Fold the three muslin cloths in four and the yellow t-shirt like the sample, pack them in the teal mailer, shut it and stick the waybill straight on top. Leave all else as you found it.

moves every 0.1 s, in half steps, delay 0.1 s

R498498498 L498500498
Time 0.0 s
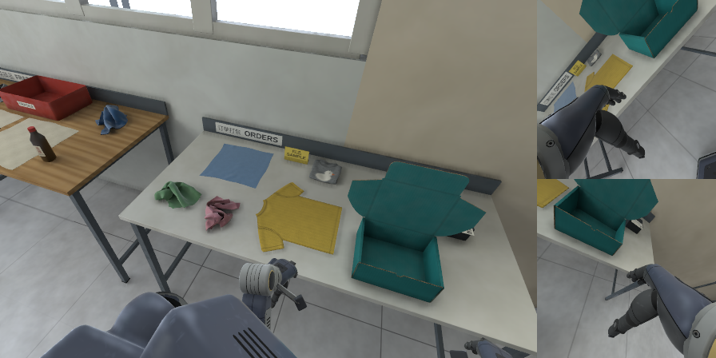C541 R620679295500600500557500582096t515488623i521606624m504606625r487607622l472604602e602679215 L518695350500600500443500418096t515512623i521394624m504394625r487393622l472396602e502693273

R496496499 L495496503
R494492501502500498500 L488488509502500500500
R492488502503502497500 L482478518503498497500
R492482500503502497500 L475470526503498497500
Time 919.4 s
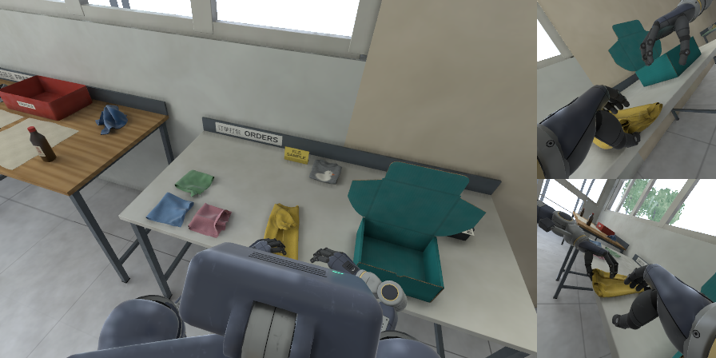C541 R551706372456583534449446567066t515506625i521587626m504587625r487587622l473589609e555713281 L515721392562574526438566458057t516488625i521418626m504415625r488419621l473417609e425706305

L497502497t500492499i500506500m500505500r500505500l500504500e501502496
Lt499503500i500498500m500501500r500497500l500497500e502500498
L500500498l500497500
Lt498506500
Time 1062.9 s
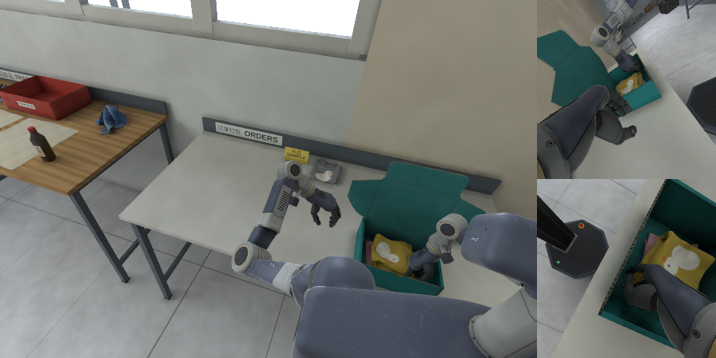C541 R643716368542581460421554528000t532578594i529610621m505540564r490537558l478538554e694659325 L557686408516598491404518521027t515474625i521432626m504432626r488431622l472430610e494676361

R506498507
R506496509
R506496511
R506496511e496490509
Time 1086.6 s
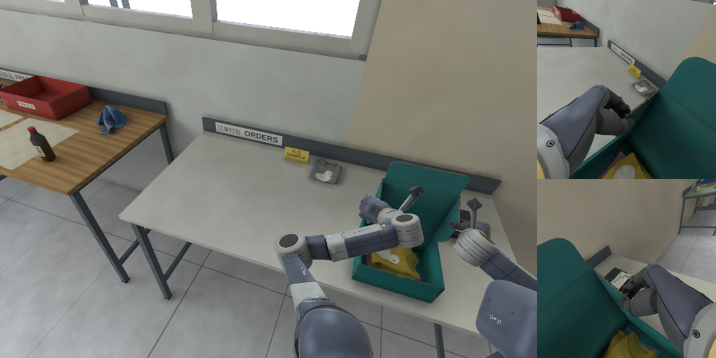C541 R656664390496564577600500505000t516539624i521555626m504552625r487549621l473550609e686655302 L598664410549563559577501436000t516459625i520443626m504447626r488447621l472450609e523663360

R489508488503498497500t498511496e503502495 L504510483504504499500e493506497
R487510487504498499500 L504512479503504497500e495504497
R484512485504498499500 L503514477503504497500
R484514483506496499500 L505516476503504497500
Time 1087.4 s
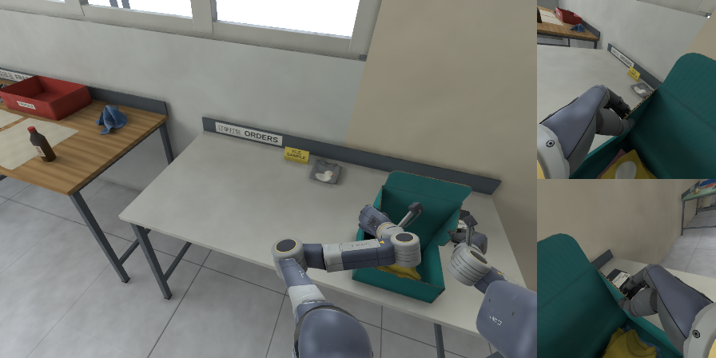C541 R652668384499556583600496504000t515539624i521556626m504552626r487549621l473550609e687660299 L597668403551555566577505436000t515460625i520442626m505446626r488447621l472450609e520668357

R489518486503496497500 L502520481504504499500
R489520486504496499500 L502522481503504497500
R489520486504496499500 L502522481503506497500
R489522486504498499500 L502522481502506500500
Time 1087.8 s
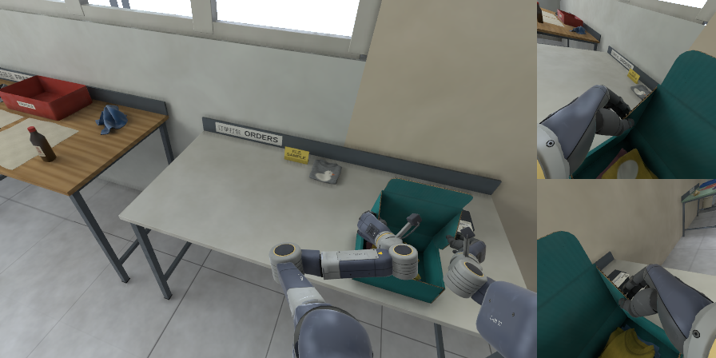C541 R651671381500552585600494504000t515539624i521556626m504552626r487549621l473550609e687662297 L596671400552551569577506437000t515459625i520442626m505446626r488447621l472450609e519671356

R489522488504498499500 L502522481502504500500
R491522488503496497500t497511496e495526487 L502524483504504499500
R491522488503496497500e494534483 L502524483504504499500e493522485
R492524490504498499500e492534483 L502524483502504500500i500511496e494530481
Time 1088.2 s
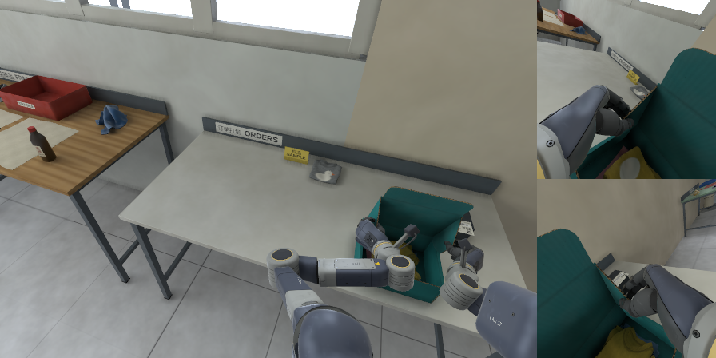C541 R650674378501547588600492503000t515539624i521556626m504552626r487549621l473550609e687666295 L595674397553547571577508437001t514459625i520442626m505446626r488447621l472450609e517674354

R492524490504498499500e492532483 L503524485502506500500e493532479
R490522490502496498500e494530483 L503524487502506500500e493528479
R490518492502496498500e492528483 L503520487502504500500e496526480
R493516495e493524485 L506518490502504500500t501489496e498524482
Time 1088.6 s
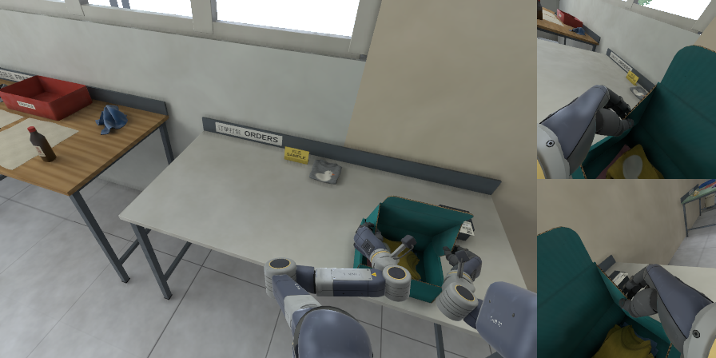C541 R649678375502543590599490503001t514539624i521557626m504552626r487549621l473550609e686673291 L594678394554543573577510437001t514460625i521442626m505446626r488447621l472450609e515680349

R493514497500496500500e494520489 L507514492e499520484
Re496514493 Le498512490
Rt499510496
hold
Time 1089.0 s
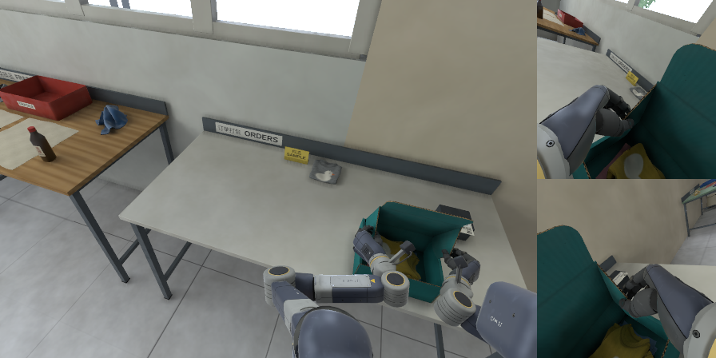C541 R648679374501541591599490503001t514539624i521557626m504552626r487549621l473550609e684678289 L594679393554541574577511437001t515460625i521442626m505446626r488447621l472450609e515684346

hold
R496508499498498498500e495508497 L505508497
R495510497e492518492 L503512495498504500500e499516486
R495514495e491522486 L503516493e497526478
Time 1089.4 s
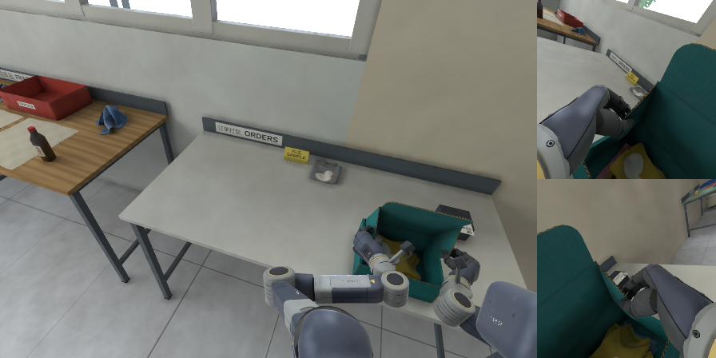C541 R648680374502540591599489503001t514539624i521557626m504552626r487549621l473550609e684679288 L594680393554540574577510437001t515460625i521442626m505446626r488447621l472450609e515686345

R495518495e492522483 L502518491498504502500e497524478
R494522493500498500500e491524479 L502520489500504502500e495522477
R494524491e491524477 L502524489e494524475
R494524493500498498500e491524477 L502524489500504500500e494524473
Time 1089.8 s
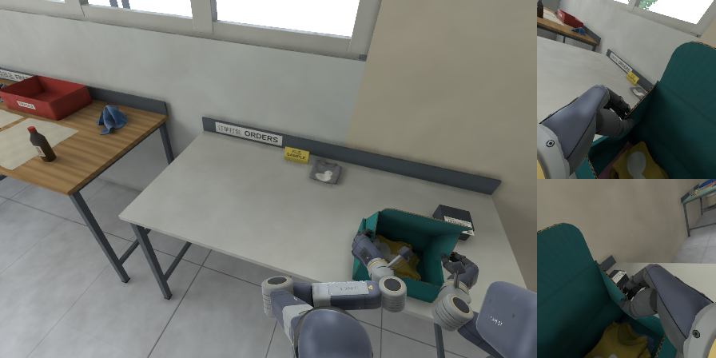C541 R648683372502539592599489503001t514538624i521556626m504552625r487549621l473550609e682684284 L593683391554539574577511437001t515460624i521442626m505446626r488447621l472450609e514691340

R494524493e491524477 L502524489e494522475
R494526493500498498500e491524475 L502526489t502489497i499512496
R496526493e491522475 L502526491500504502500
R497522495500498498500e491520477 L501524494
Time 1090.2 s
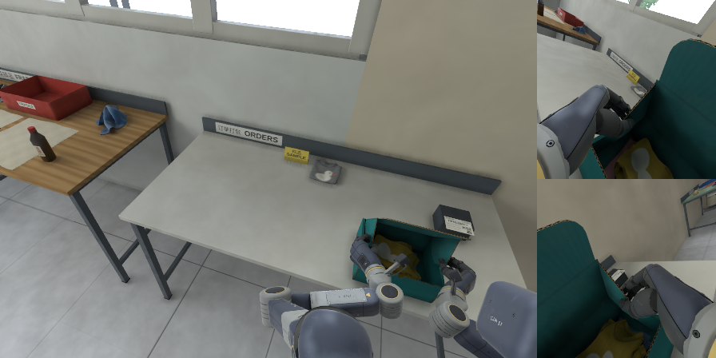C541 R648687371502538593599488503001t514538624i521556626m504552625r487549621l473550609e680688280 L593687390555538574577512437001t515460625i521442626m505446626r488447621l472450609e513694336

R495520497e489520480 L501520494
R495518497e488518482 L503518495498502500500
R498514498498498500500e490516484 L503514497
Rt500511497i499490496m500498499e494510491
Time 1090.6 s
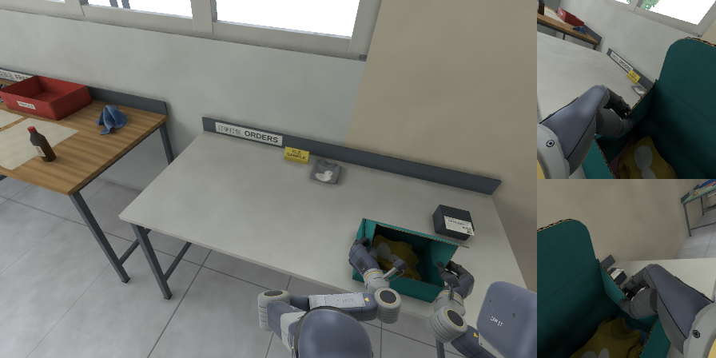C541 R647690370502536593599488503000t514538624i521556626m504551625r487549621l473550609e677693274 L592690389555536575577512438000t516460625i521442626m505447626r488447621l472450609e511695334

L503506497
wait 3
Rt500509497
Rt500504499i500496499m500499500
Rt500499500i500501500m500501500
Rt500498500i500502500m500502500r500502500l500502500
Rt500497500i500503500m500503500r500504500l500504500
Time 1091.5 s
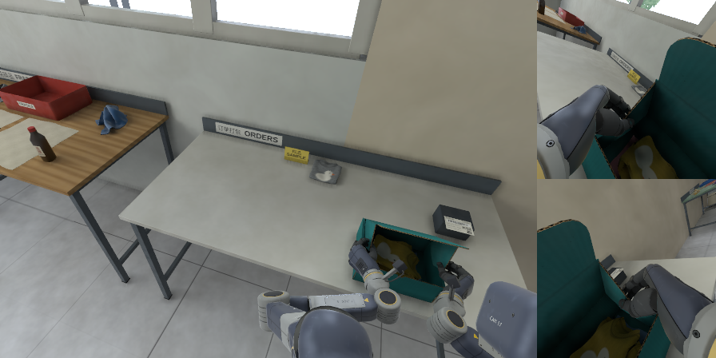C541 R647690370502537593599488503003t514537624i520558626m504553626r487549621l473550609e677694274 L592690389555536575577512438000t516460625i521442626m505447626r488447621l472450609e511695334

R498504500t500496500i500503500m500504500r500505500l500505500
Rt500491500i500509500m500511500r500512501l500516500
Rt501487500i500513499m500513499r500516501l499516500
Ri500515499m500511500l500516500
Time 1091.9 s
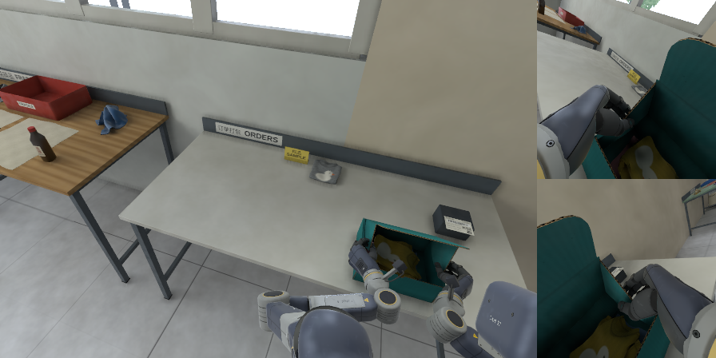C541 R647691370501537593599488504016t514531624i520565626m504560625r487557621l473560610e677694274 L592690389555537575577512438000t516460625i521443626m505447626r488447621l472450609e511695334

Ri501512498m500508500r500509500l500510500 Li499513495
Ri501504500m500506500r500506500
Ri500496501m500505500
Ri500494501
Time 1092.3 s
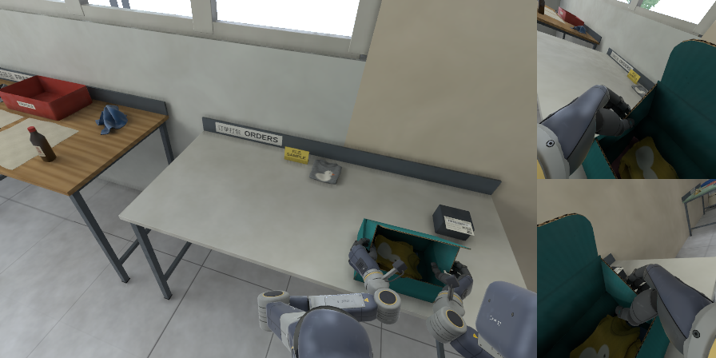C541 R647691370501538593599488504037t515522624i521576625m504573625r487571622l472574610e677694274 L593690389555537575577512437000t516460625i521443626m505447626r488447621l472450609e511695334

hold
Ri500495500m500499500
Rm500498500
Ri500495499
